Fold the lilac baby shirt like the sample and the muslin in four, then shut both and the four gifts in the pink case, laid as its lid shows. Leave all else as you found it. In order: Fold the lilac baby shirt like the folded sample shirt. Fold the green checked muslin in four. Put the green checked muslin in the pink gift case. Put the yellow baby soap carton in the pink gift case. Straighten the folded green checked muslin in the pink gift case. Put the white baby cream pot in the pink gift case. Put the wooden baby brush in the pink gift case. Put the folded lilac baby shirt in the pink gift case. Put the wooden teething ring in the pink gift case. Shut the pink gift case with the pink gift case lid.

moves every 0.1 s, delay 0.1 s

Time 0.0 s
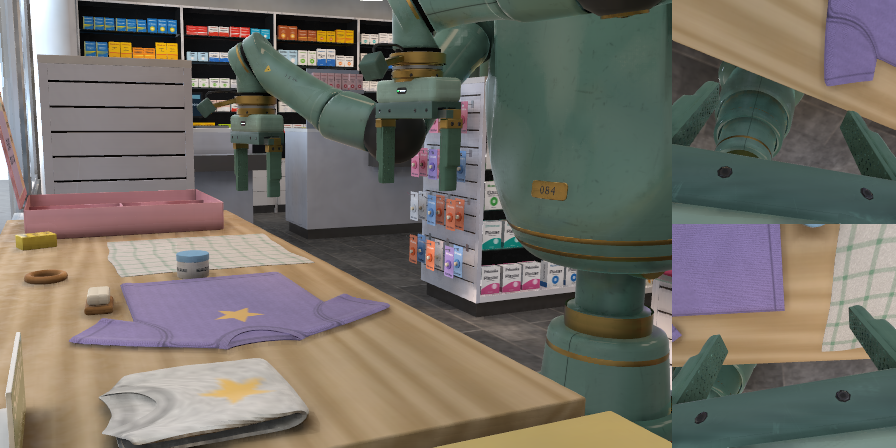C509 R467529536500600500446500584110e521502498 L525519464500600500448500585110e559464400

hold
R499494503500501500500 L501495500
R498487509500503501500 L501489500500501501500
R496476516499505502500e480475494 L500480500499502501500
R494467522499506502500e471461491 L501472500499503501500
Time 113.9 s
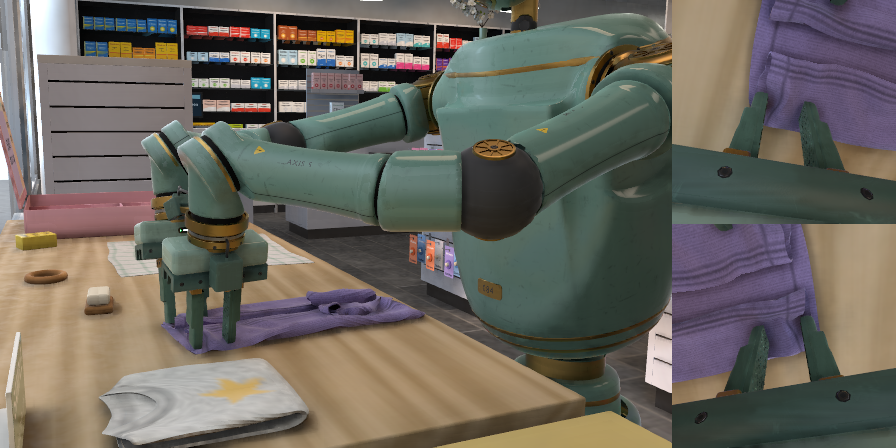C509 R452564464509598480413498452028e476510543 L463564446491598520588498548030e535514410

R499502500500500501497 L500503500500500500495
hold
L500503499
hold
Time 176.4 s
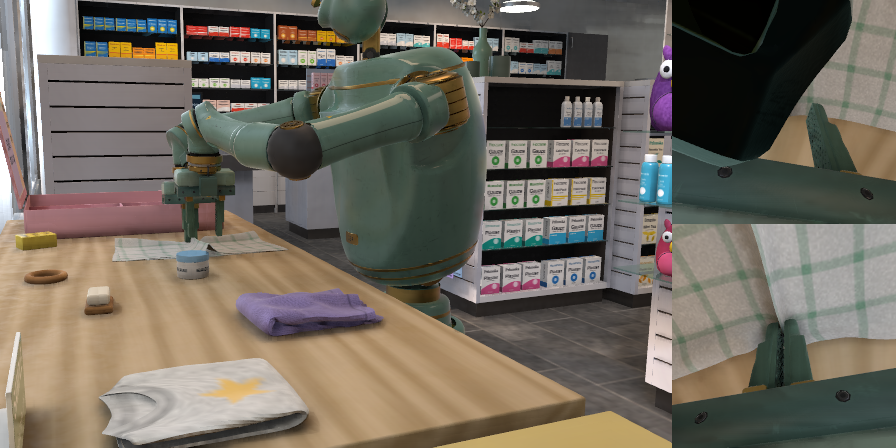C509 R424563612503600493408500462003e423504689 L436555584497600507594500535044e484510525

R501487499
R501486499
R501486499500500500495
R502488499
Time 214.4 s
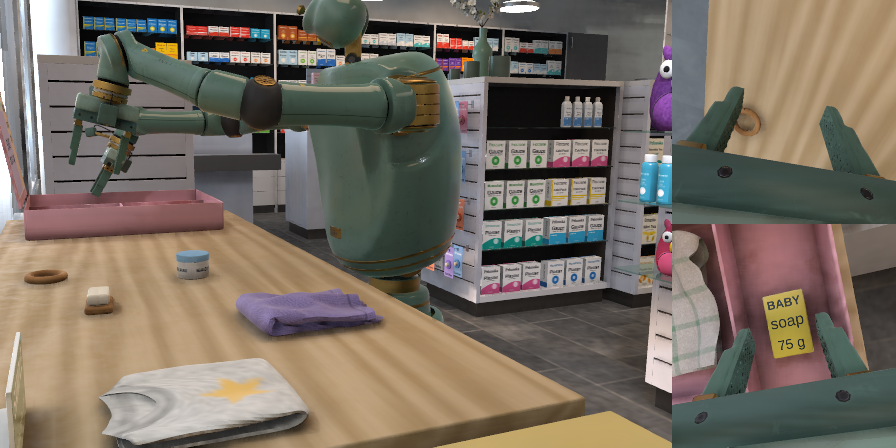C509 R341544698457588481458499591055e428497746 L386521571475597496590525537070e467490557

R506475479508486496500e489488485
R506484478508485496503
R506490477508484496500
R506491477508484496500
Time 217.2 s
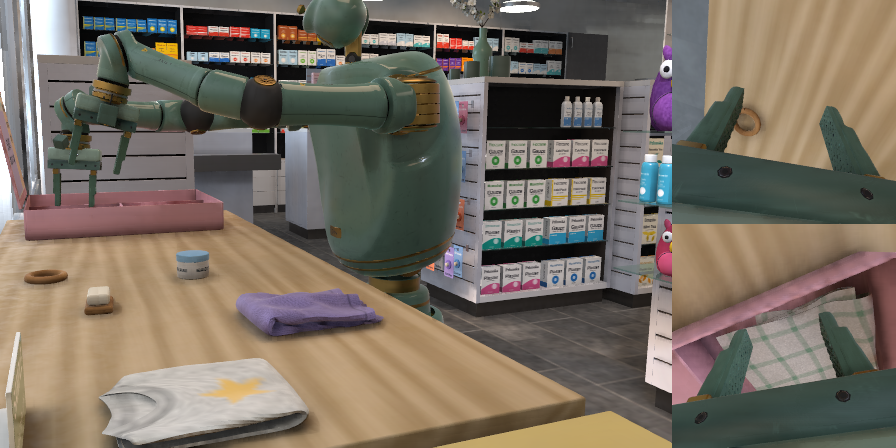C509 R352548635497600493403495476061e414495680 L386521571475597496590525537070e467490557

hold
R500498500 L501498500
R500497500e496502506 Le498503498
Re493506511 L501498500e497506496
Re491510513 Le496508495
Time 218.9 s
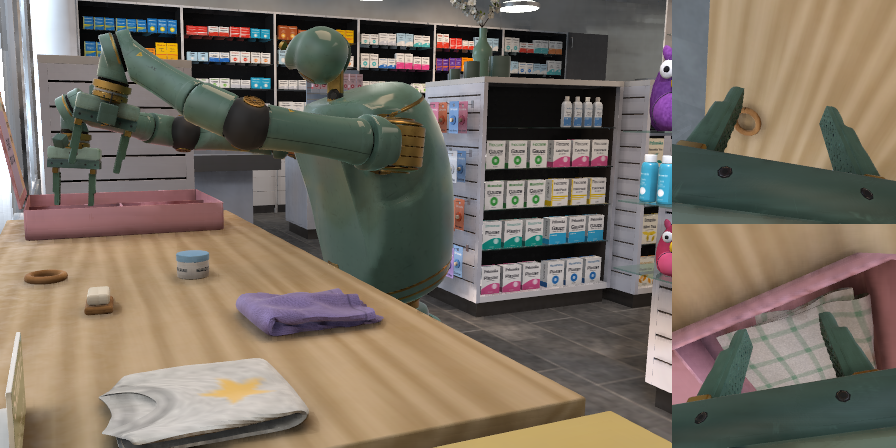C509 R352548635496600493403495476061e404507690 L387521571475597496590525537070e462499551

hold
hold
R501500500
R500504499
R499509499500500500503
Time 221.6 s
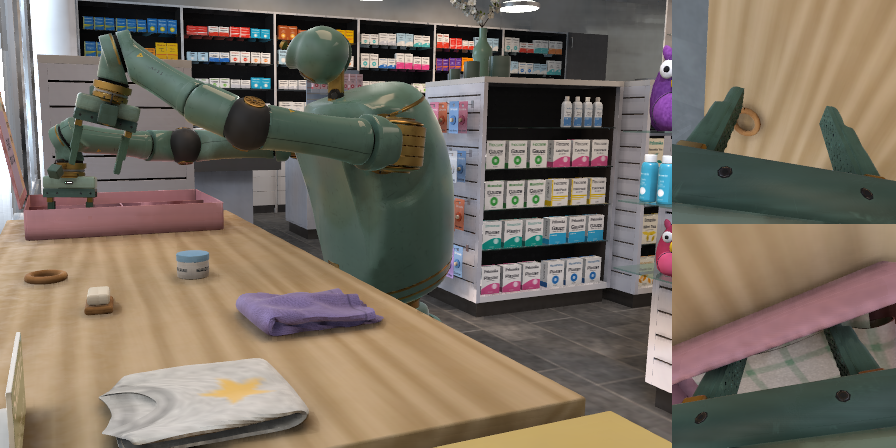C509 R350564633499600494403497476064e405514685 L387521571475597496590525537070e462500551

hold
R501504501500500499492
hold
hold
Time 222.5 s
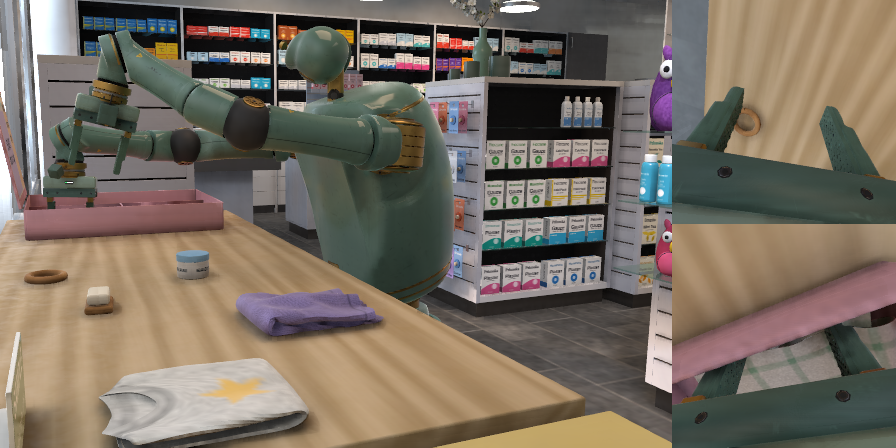C509 R350564633498600494403497476074e404515686 L386521571475597496590525537070e462500551

R505502502
R505502502500499499507
R505501502
R505501502501499499504
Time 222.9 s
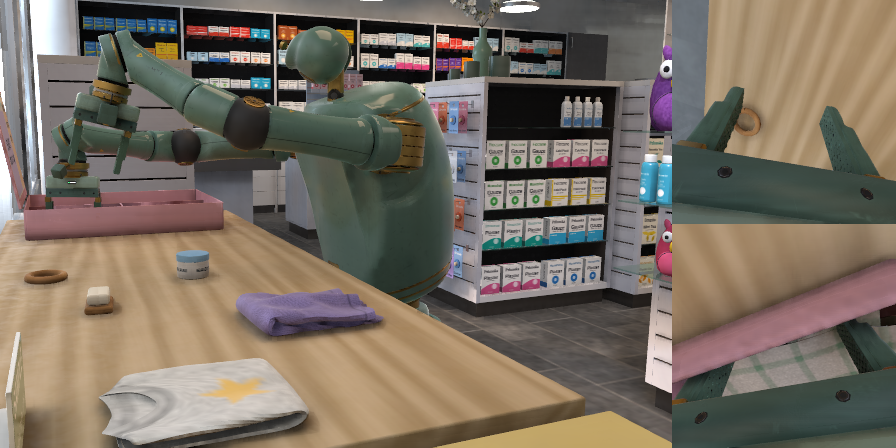C509 R352564634499600493403497475088e404515688 L387521571475597496590525537070e462499551

R505501501
R504501501
hold
hold
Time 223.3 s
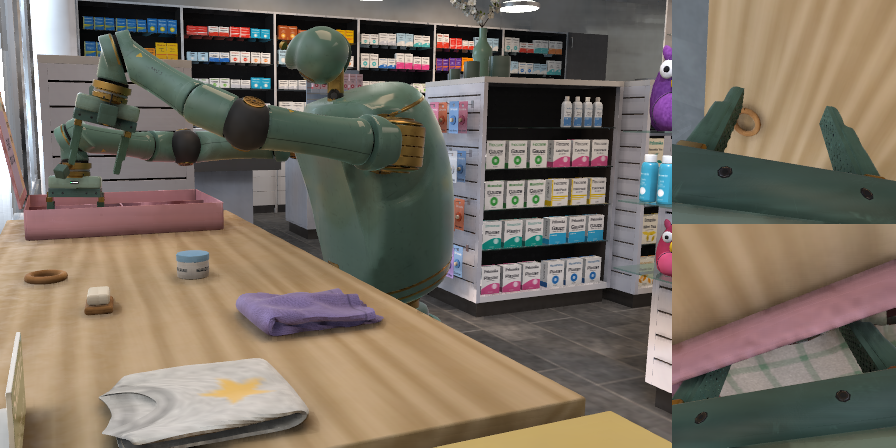C509 R353564634499600494403497475092e404515689 L386521571475597496590525537070e462499551

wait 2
R501500501500499499497
R500498501500499498484
R498498500
R495498498500501500490
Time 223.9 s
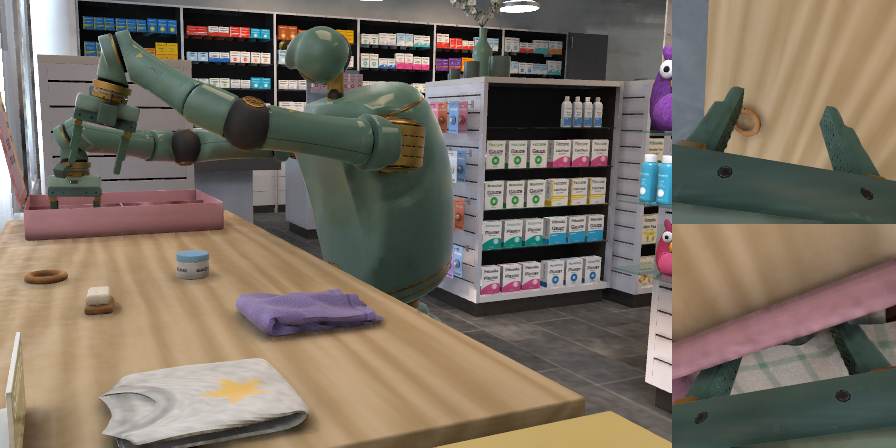C509 R352563634500600494404499474076e404515688 L386521571475597496590525537070e462499551

R494498498500502502500
R494499498499502503497
R497501499499501503500
R499502500499500503500
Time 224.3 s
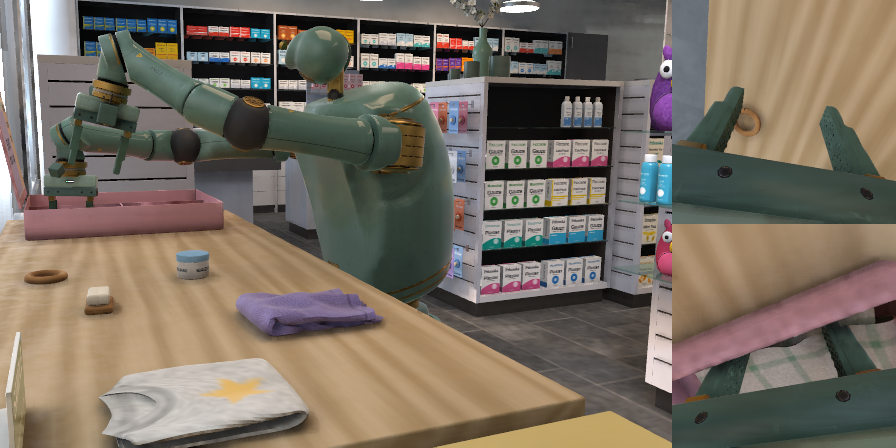C509 R350563633498600493403496476063e404515686 L386521571475597496590525537070e462499551

R501502500
R501502500499500500507
R501502500
R503502501500499500508
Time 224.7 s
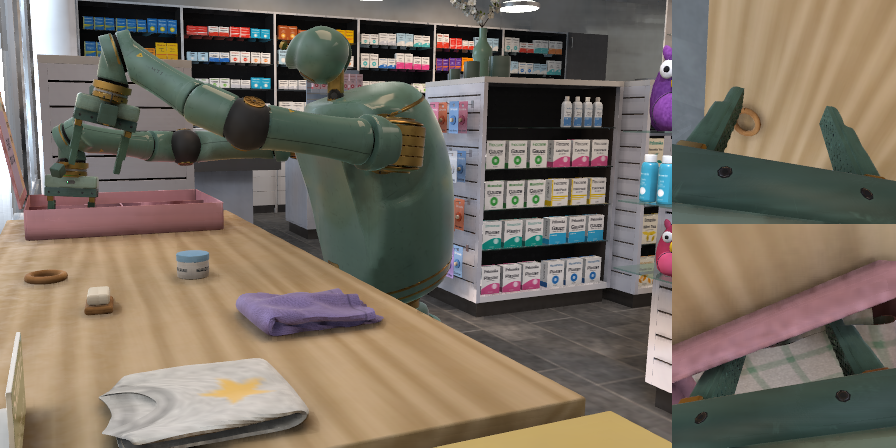C509 R350564633496600492403494476070e404515688 L386521571475597496590525537070e462499551

R505502501501499500500
R505503502501499500508
R505502502500499499500
R506502502500499499505
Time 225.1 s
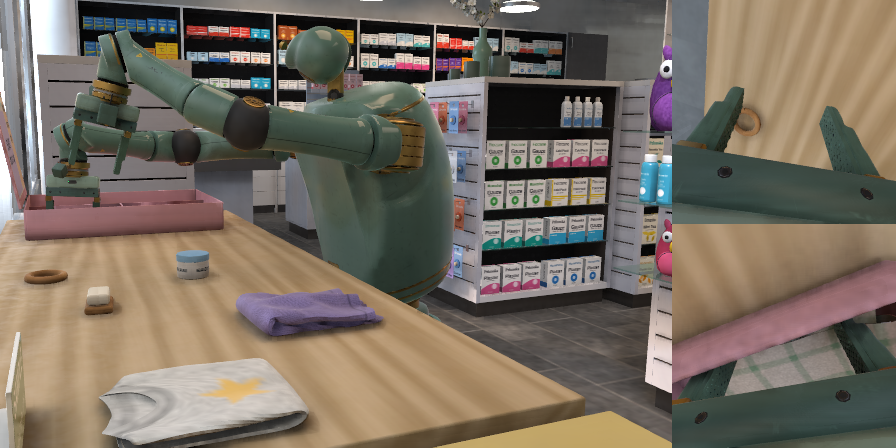C509 R351564634496600493403495475084e404515689 L386521570475597496590525537070e462500551

R505502502
R504502501
R503502501
hold
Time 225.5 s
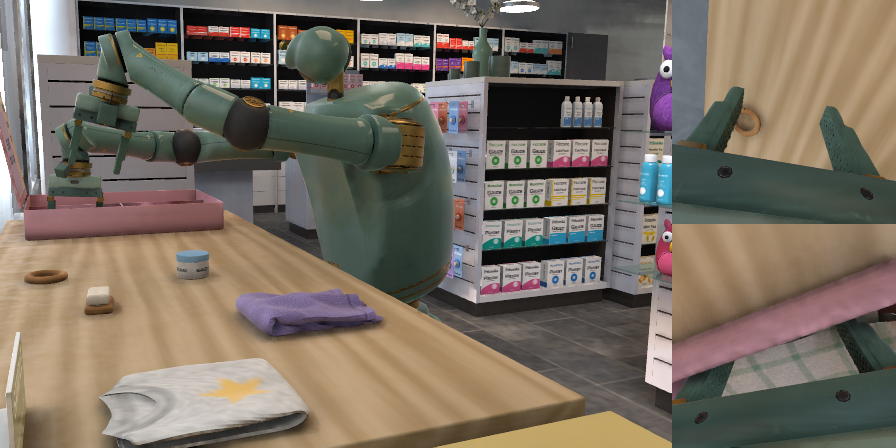C509 R352564634497600493404495474088e404516690 L386521571475597496590525537070e462500551

hold
hold
R503502501500500500508
R504502501500499500514
R505502502
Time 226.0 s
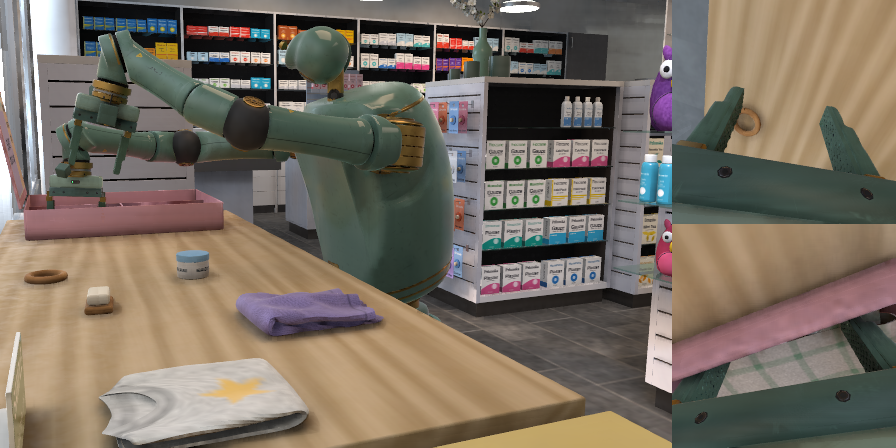C509 R353564634497600493404496474102e404516691 L386521571475597496590525537070e462499551

R505502502500499500506
R505502502
R505503501501500500503
R504502501
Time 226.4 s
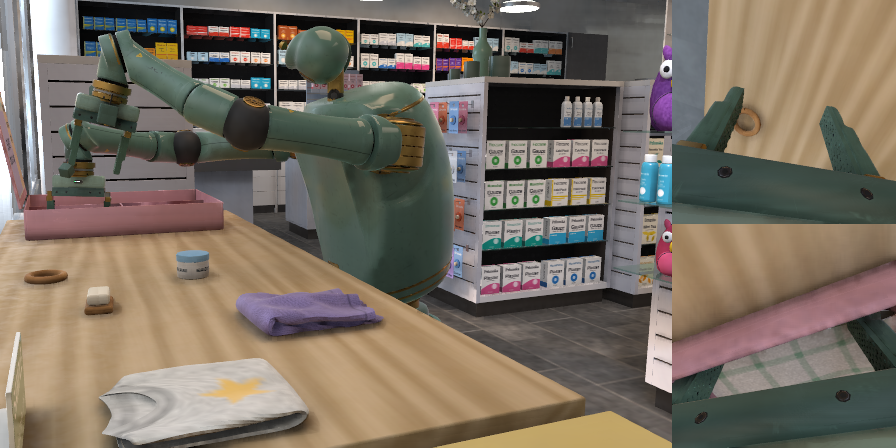C509 R354564635498600493404496473108e404516693 L386521571475597496590525537070e462500551

R503502501
hold
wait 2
R502500500
R502497500
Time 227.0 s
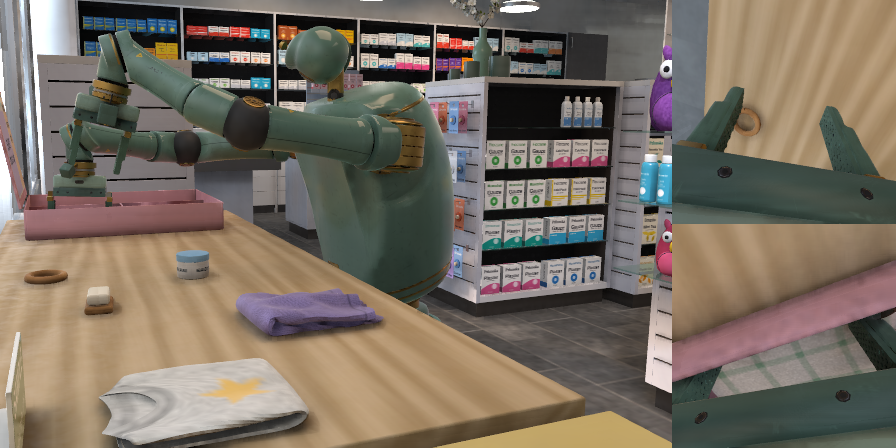C509 R355564635498600494404496473109e404516693 L386521571475597496590525537070e462500551

R501492500500500500497
R500486500
R501483500
R501480501
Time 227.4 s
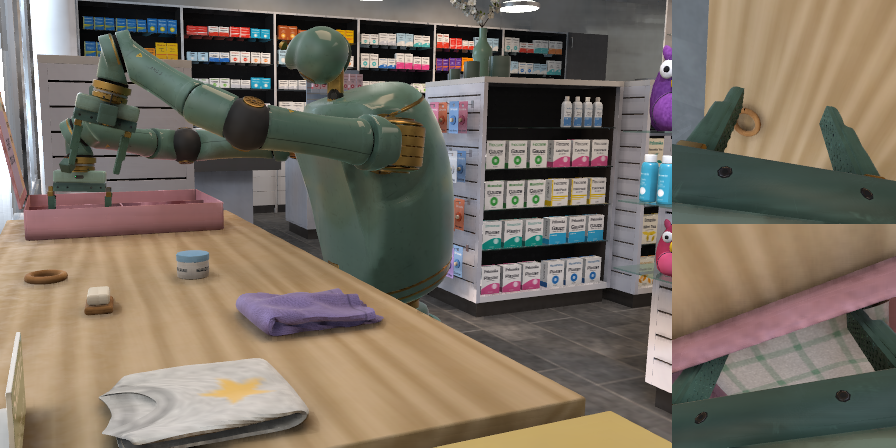C509 R355560635498600494404496473106e404514693 L386521571475597496590525537070e462499551

R501474503500500501500
R502467504500501501500
R502464506499502502500
R502464509499503502497
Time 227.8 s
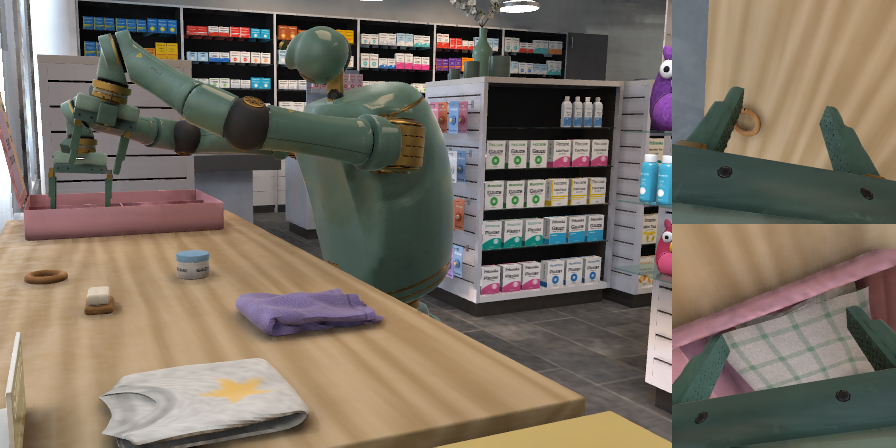C509 R355548636497600494404495474106e404509694 L386521571475597496590525537070e462499551

R503466514500503502500
R504467517500504502500
R504468520500505503500
R504469521500505503500
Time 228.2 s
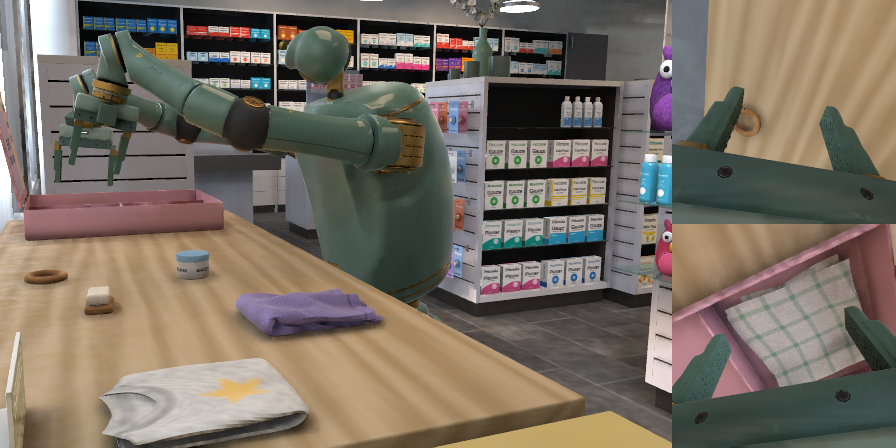C509 R356533643492599493402490480103e405500701 L386521571475597496590525537070e462499551

R504470521500505503500
R503471520500505503497
R503476517499505502500
R503482513499503501500
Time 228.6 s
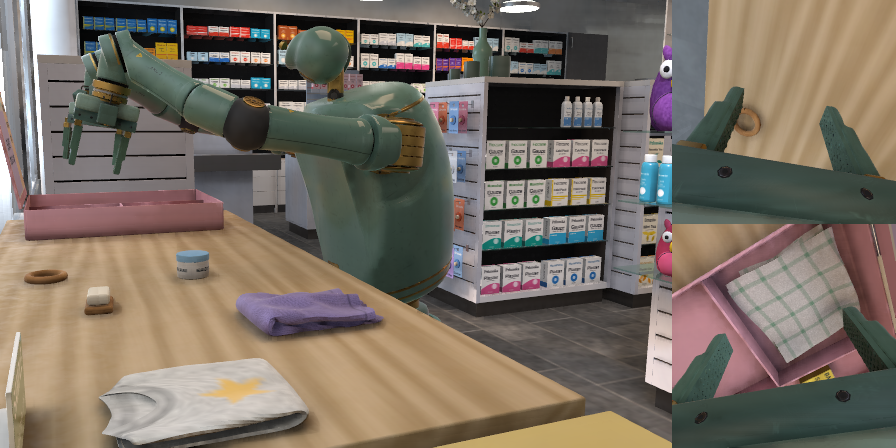C509 R357521651487599493402486488100e406494708 L386521571475597496590525537070e462499551

R502491507
hold
R500499500
hold
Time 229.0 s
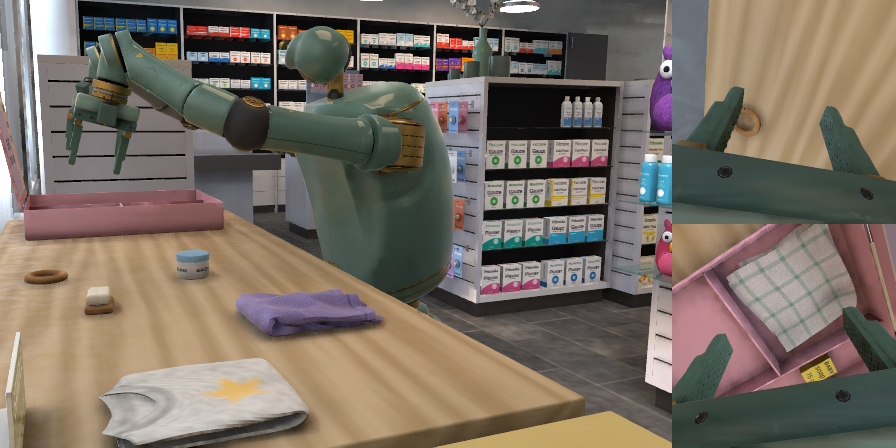C509 R358519653487599493402486489100e407493710 L386521571475597496590525537070e462500551

hold
B500501500
B500509500
R501500500 B500522500
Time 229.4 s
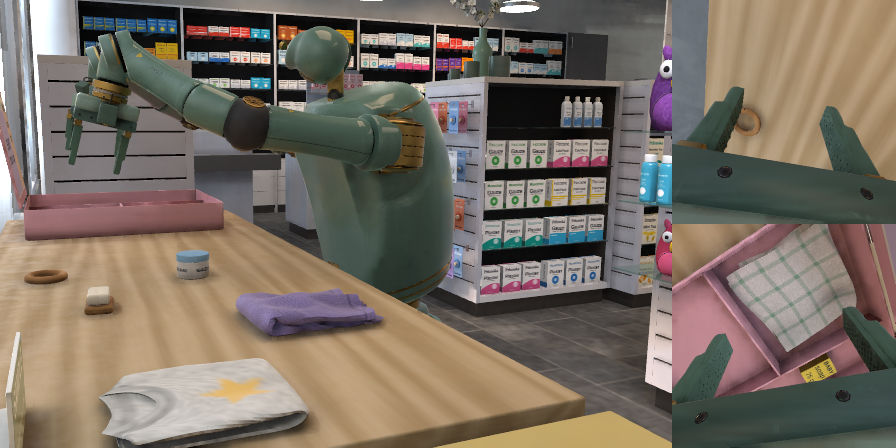C509 R357519653487599493402486489100e407492709 L387521570475597496590525537070e462499551

B500536499
B500548499
B500556499
B500559499
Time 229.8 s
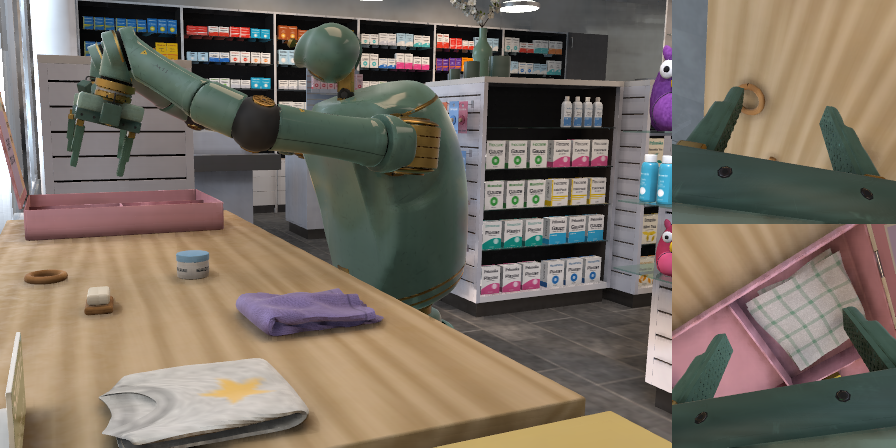C509 R366519635487599493402486489100e415492691 L394521553475597496590525537070e470499532

B500557499
B500551500
B500540500
B500526500
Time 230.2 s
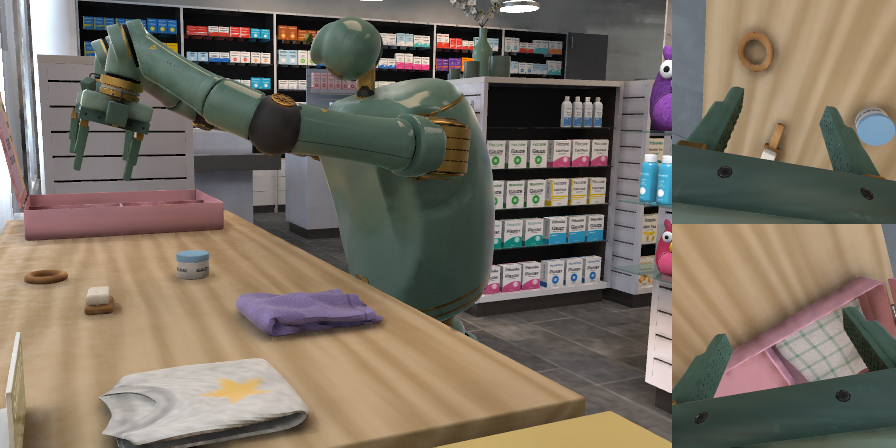C509 R374519617487599493402486489100e422492676 L402521535475597496590525537070e476499517

hold
R499500503500501500500
hold
hold
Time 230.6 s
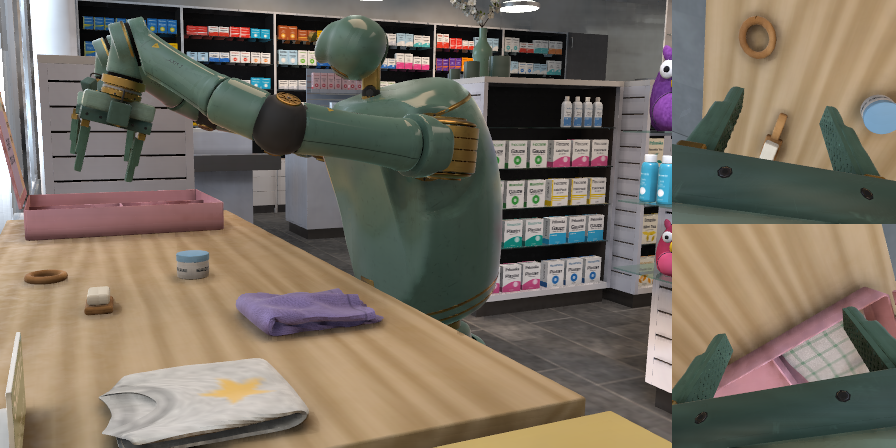C509 R375519614487599494402486490100e425492670 L404521532475597496590525536070e479500511

R506500494500501500500 L502500497
R510502490499503500500 L503502496500500499500
R515504483499505499500 L504504493
R520505477499506499497 L505505490500500499500
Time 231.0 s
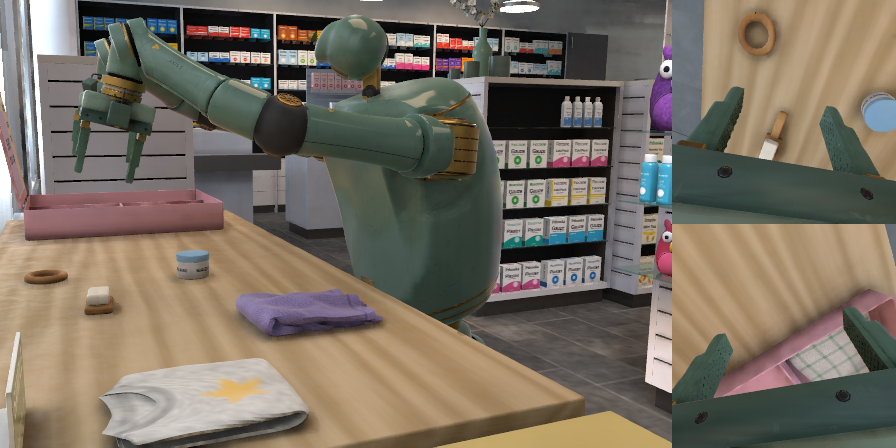C509 R377520611486599494401486493100e425492669 L404522530476597496590524537070e479500510

R526506470499507499500 L506506486500499498500
R531507466498508498496 L507506485500499498500
R532508464498509498500 L507507484501500498500
R532509463498509498500 L508507483501500497500
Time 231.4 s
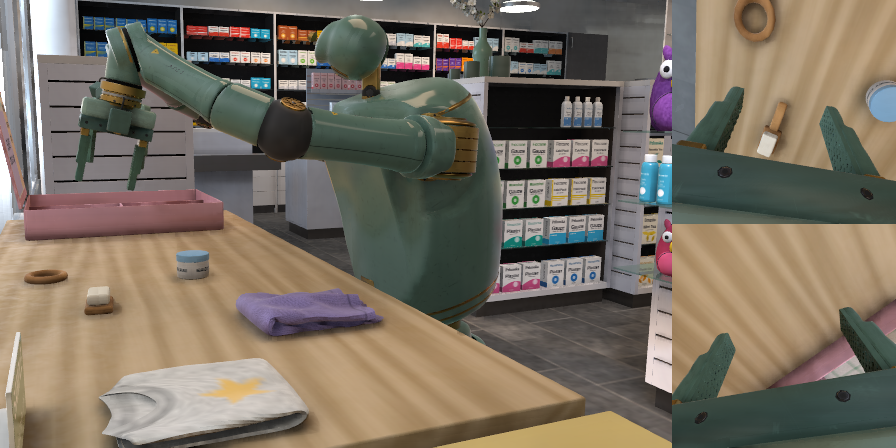C509 R390524596487599493401488506095e424491664 L407525523479598496590521537070e482502506

R532509463498509498500 L508508483500499497500
R533508463497510498497 L507508484500499498500
R533508464497510498500 L507508484500500498500
R533508463497509498500 L507507483500500497500
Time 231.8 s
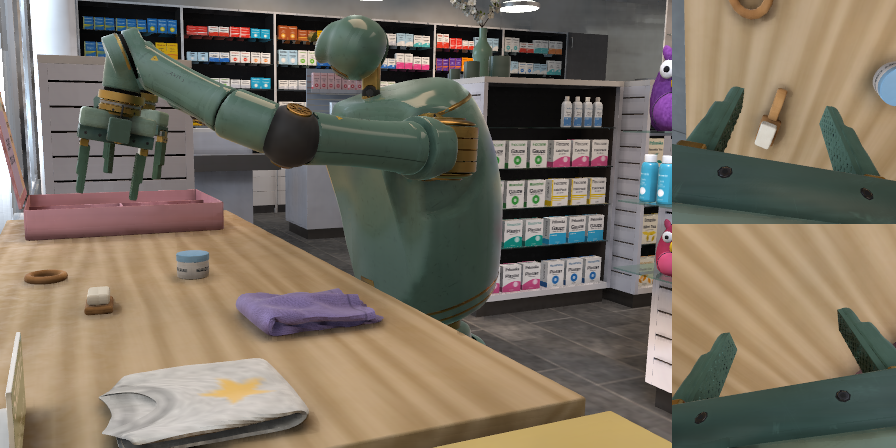C509 R402527583488599492402490519092e424489658 L409529517482598496591518538070e483504503

R532508464498509498500 L507507484
R532508463498509498497 L508508484500499498500
R532509463498509498500 L508508484500499498500
R532509463498509498500 L507507483500499497500
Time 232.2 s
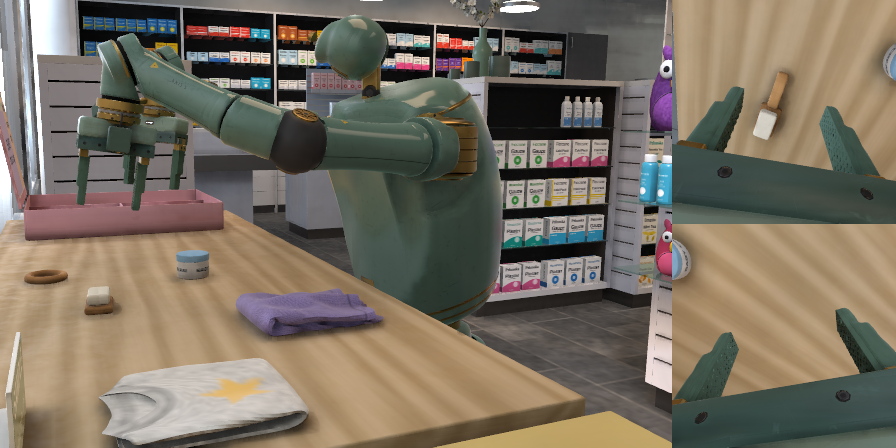C509 R417532565490599491406493534089e426487643 L413533509486599496591515539070e486506498

R532508464497510498500 L507507484500500497500
R532508464497510498497 L508507484500500498500
R533508463497509499500 L508508483500499498500
R532508464498509499500 L507508484500499498500
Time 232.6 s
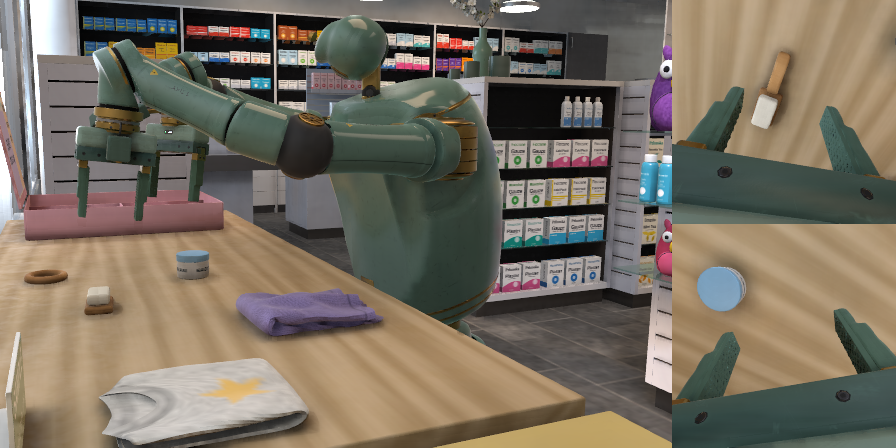C509 R431535550491599489412497547086e430485629 L416536502489599497591511539070e488508495

R528507469498508499500 L506507486500499498500
R523506474498507499500 L505504488500500498500
R517504481498505499500 L504503492
R512503487499503499500 L503502495500500499500
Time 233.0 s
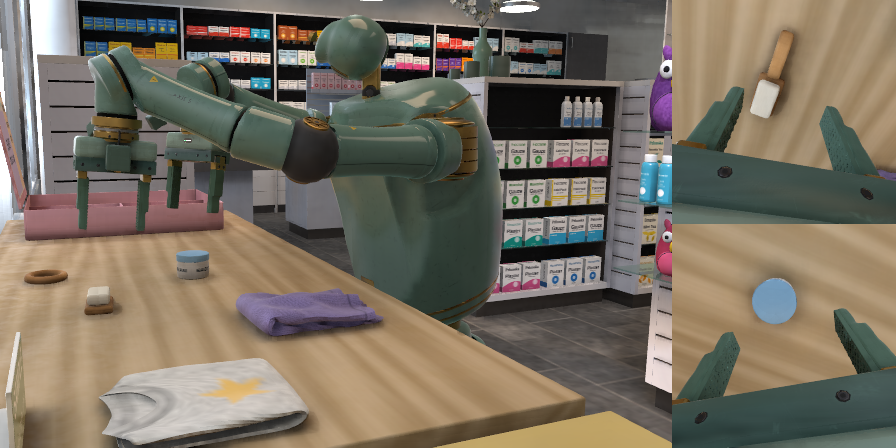C509 R440538540491599489417499556086e435485620 L417538497492600497591509540070e490509494

R507501493 L502501497
hold
R500499500499500500500
R500499501
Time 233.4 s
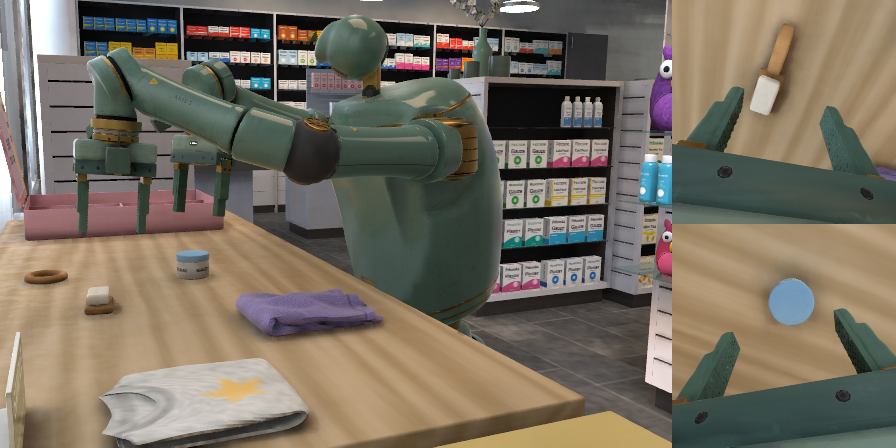C509 R442539537491599488418500557086e437486616 L418539496493600497591508540070e490509493

hold
R501500500500500500497 L501500500
R500503500 L500503498500501499500
R499508501500499500497 L498508495501502499494
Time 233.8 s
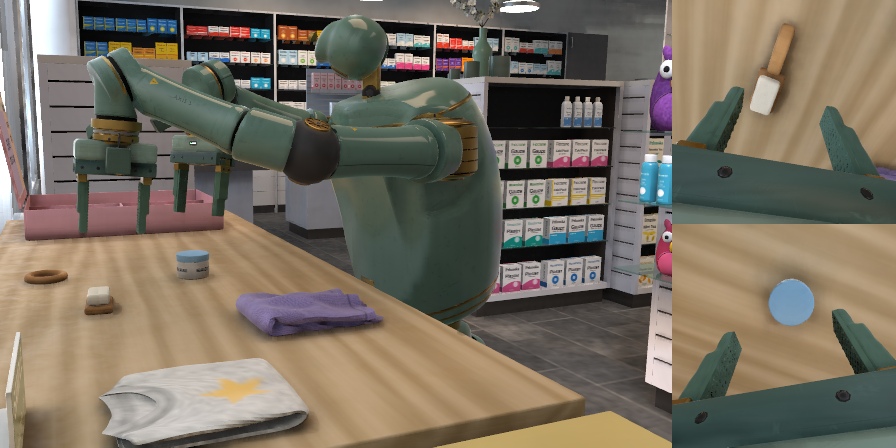C509 R442539537492599488418500557083e437486616 L418539496493600497591508540070e490509493

R497514501500498500500 L496514491501504498500
R496519501500497500500 L496519488501505497500
R497521501500497500500e494518501 L496522488501505497497
R498521500500498500497 L497523490500504498496
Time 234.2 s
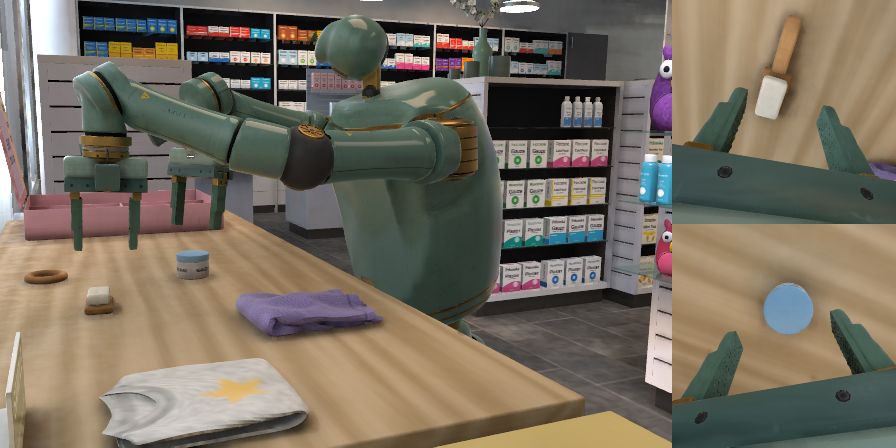C509 R441546537492599488416500555080e435489616 L416546492496600499594504535060e488511496

R498521499 L497524493500503498500
R498521499500499501500 L498524495
R498521499 L499525497500501499500
R499520499 L500524498
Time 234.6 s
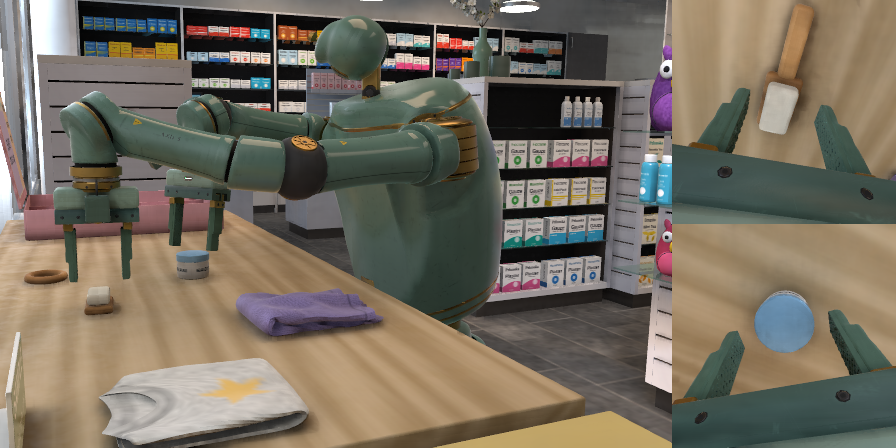C509 R440556537492599488415500553077e434498616 L415558489499600500595501531060e486516499

R499517499 L500520499
R500512499 L500513499500500500500
L501507500
hold
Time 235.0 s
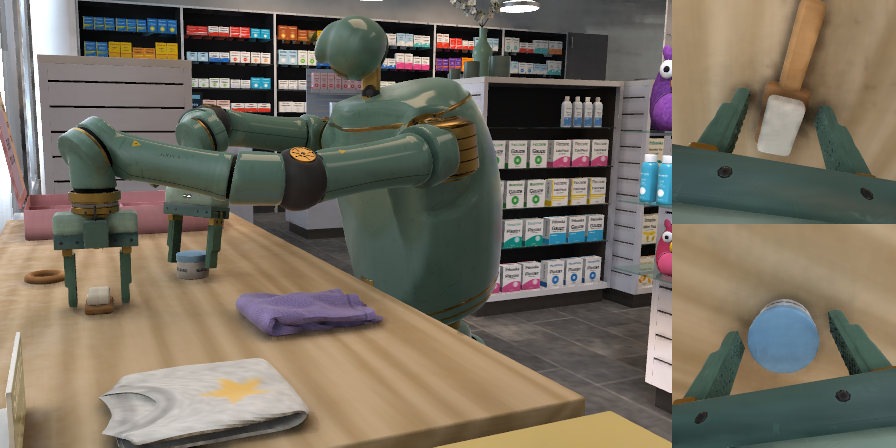C509 R440561536492599488415500553077e434501615 L415564488500600500595500531060e486519499

R500499501
R500500501500500500463 L500498500500500500460
hold
hold
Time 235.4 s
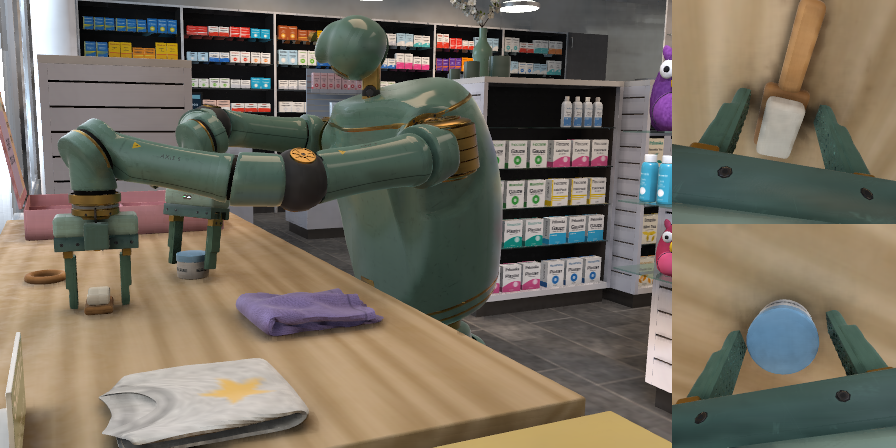C509 R439562536492599488415500553055e433501615 L415564488500600500595500531037e486519500

hold
R501499500
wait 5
R500499501
hold
hold
R501499501
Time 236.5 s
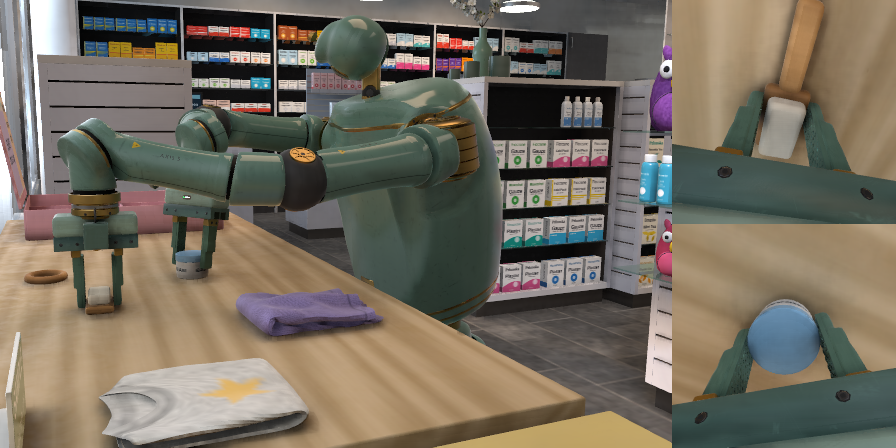C509 R439562536492599488415500553055e433501615 L415564488500600500595500530037e486519500

hold
R501498501 L501498501
R500492501 L502490501
R499485502 L503480503500499500500
R497477505 L505470508500494500500
R494472509 L508467513500489500500
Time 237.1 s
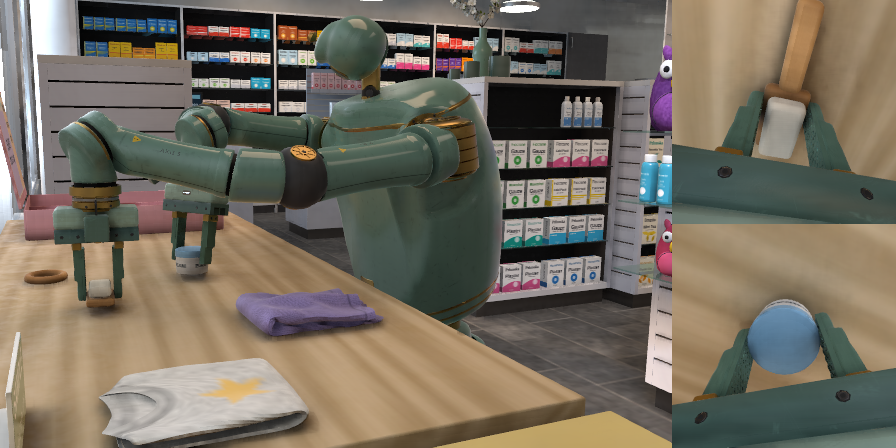C509 R439558537492599488415500553055e433498617 L415559489500600500595500532037e486517498

R489474514500499500500 L509470516500485500500
R484479518 L509477518501483499500
R480484521500499500500 L508482518501482499500
R478487522500498500500 L509485518501481500500
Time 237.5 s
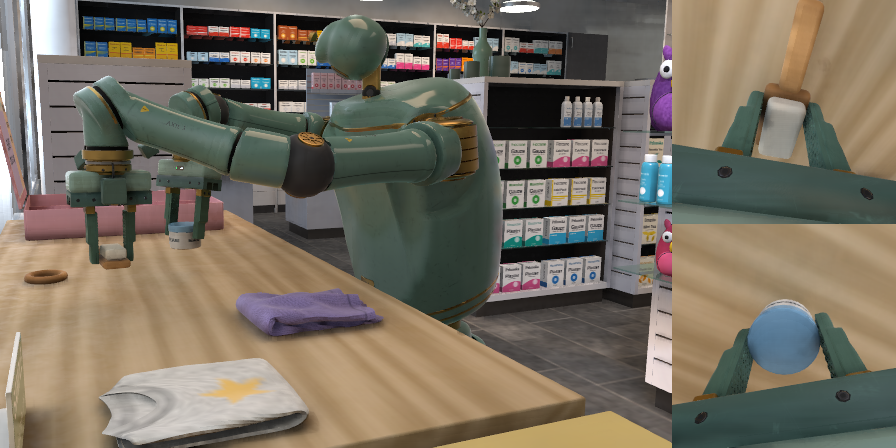C509 R434549542492599487415500552055e431494622 L418549495499600500587501549037e488513495

R478488522500498500500 L509485518501481500500
R479488522500498500500 L509485519501481500500
R478489523 L508485519500481499500
R478489523501498500500 L509486520500481499500
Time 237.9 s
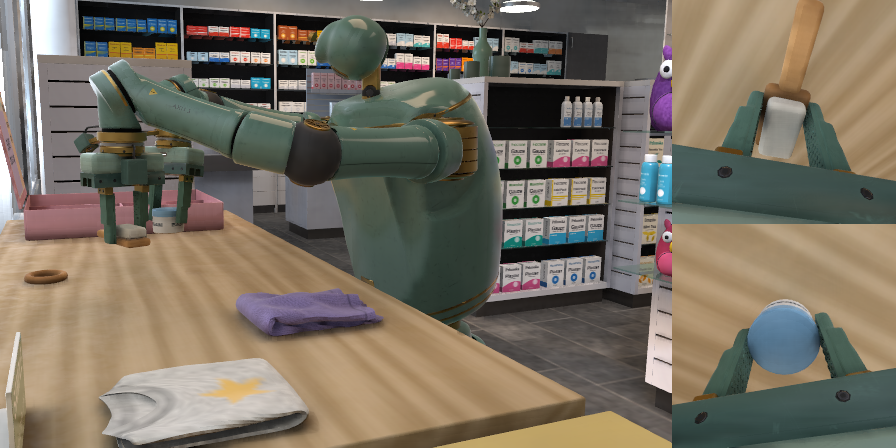C509 R425544551493599487413500550055e428493631 L422543502499600500571501571037e491509492

R479489523 L509488521501482500500
R478489522500498500500 L509489521501482500500
R477490521 L509490523501481500500
R475491521500498500500 L509491526500481500500
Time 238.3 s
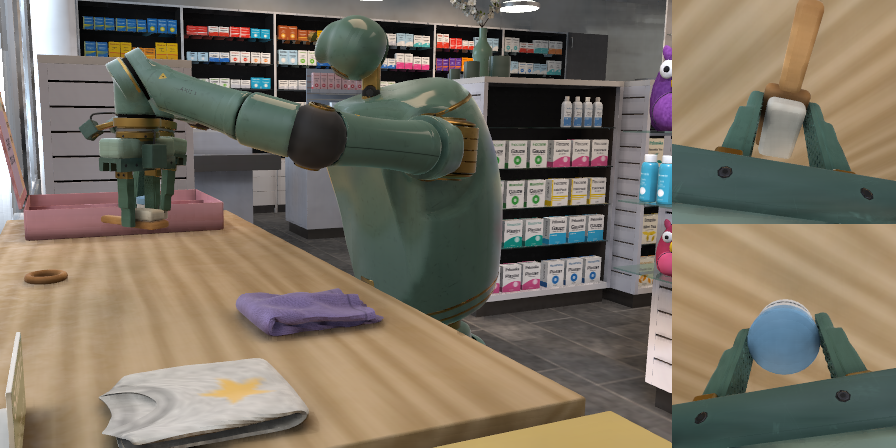C509 R415539560493599487412500547055e425492640 L425538510500600500550500587037e492503491

R474493519 L510494528500482500500
R472495517500498501500 L510495529501482500500
R471497514500498501500 L510495530501482500500
R470498513500498500500 L510495530501481500500e496490506
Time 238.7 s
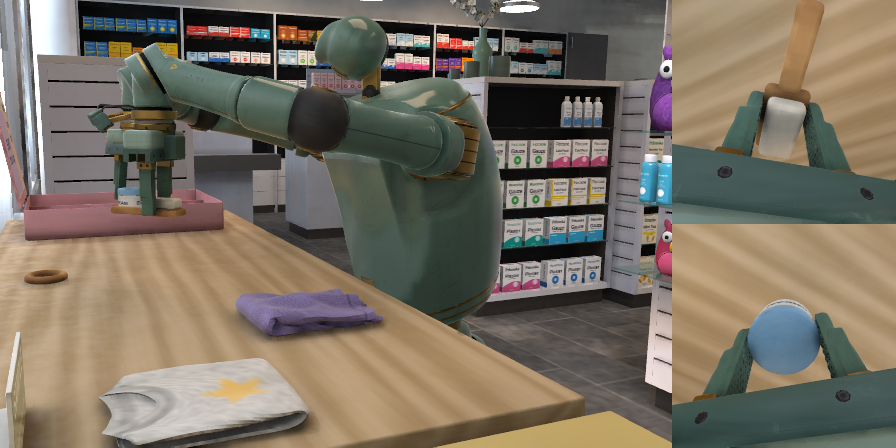C509 R404537568494599487411500545055e424493646 L429535522499600500524501597037e493497492

R470499513500498500500 L510496530501481499500
R470499512500498501500 L509496530501482500500
R470499512500498501500 L509496530500482500500
R471499511500498501500 L510495530500482500500
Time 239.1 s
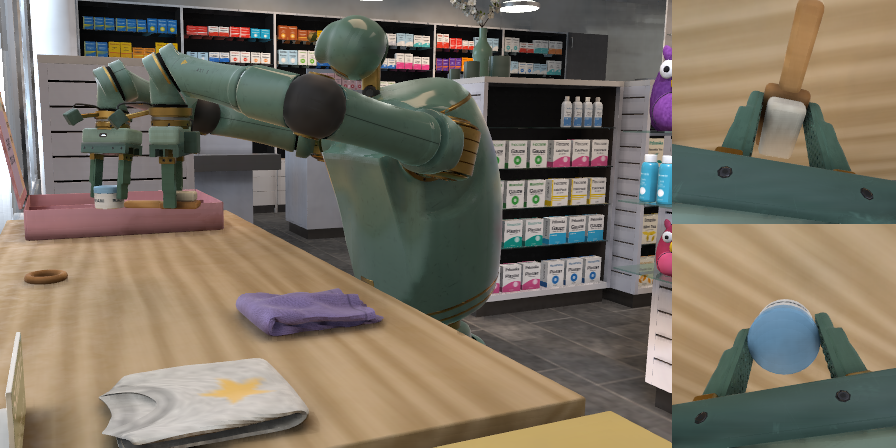C509 R391536573494599486409501542055e424495646 L433534534500600500497500600037e492492494

R476499509 L508496524501485500500
R483499507500499501500 L506497517501490500500
R492499503 L504498509500495500500
R498499501
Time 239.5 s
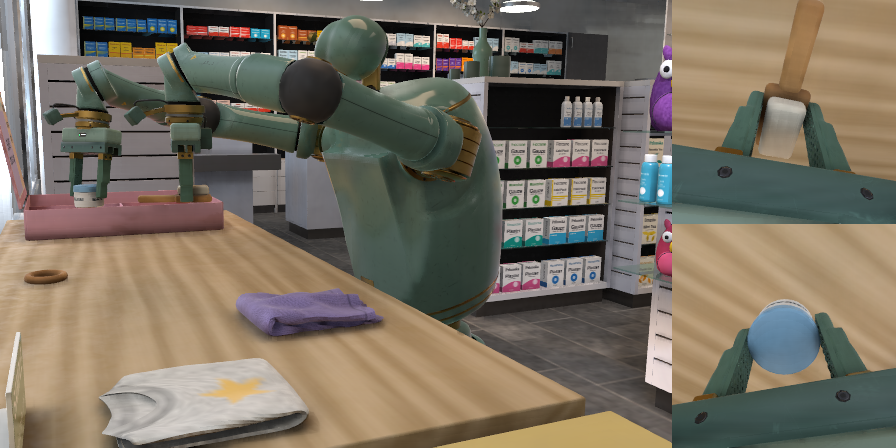C509 R381536577494599486408500540055e424496644 L436533544500600500475500597037e491487498

hold
L500499500501500500500
hold
L501499500500500500500 B500496500
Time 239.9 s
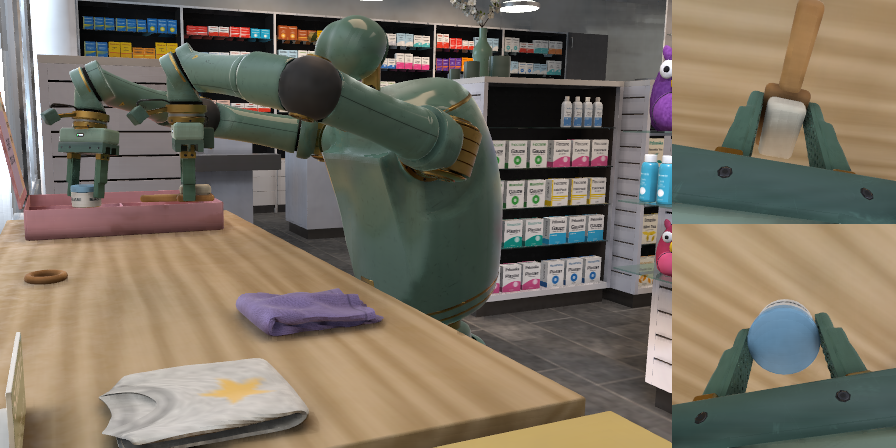C509 R380536577494599486408500540055e424496643 L436533545500600500474500597037e491487498

B500489500
B500481500
B500473499
B500465500
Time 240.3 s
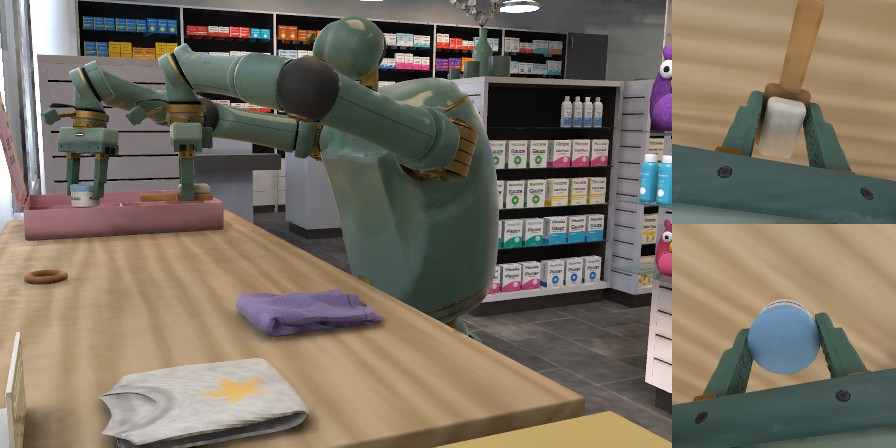C509 R378536581494599486408500540055e422496647 L434533549500600500474500597037e489487502

B499457500
B499450500
B500445500
B500441500
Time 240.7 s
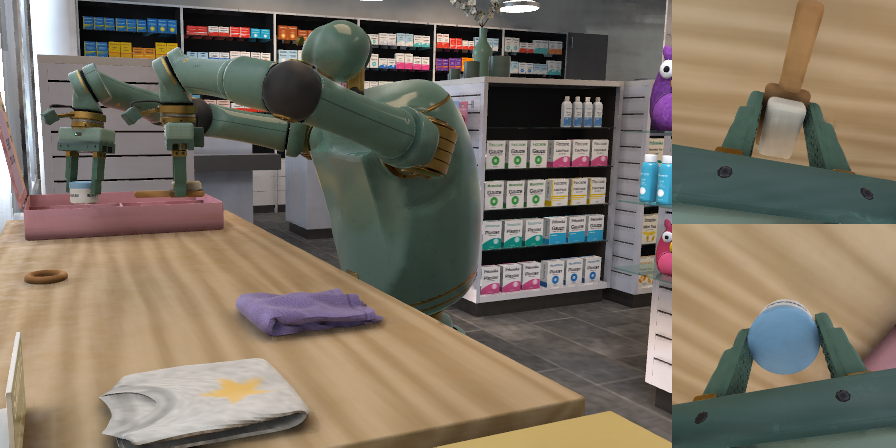C509 R372536597494599486408500540055e415496663 L428533565500600500474500597037e482487518

B499435500
B499431500
B500430499
B500429499
